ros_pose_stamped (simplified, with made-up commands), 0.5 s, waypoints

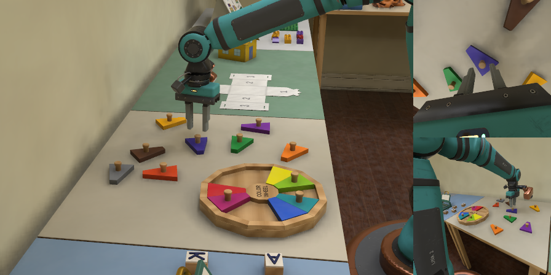R 696 141 64, 0 1 -100, 100 4 0, 34. Camera 117 1372 632, 37 -83 -41, -91 -41 0
pose: {position: {x: 0.6965, y: 0.1412, z: 0.0641}, orientation: {x: -0.694, y: -0.720, z: -0.002, w: 0.003}}
gripper: {position: 0.0339}

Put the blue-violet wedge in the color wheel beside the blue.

pose: {position: {x: 0.6973, y: 0.1409, z: 0.0295}, orientation: {x: -0.694, y: -0.720, z: 0.000, w: -0.001}}
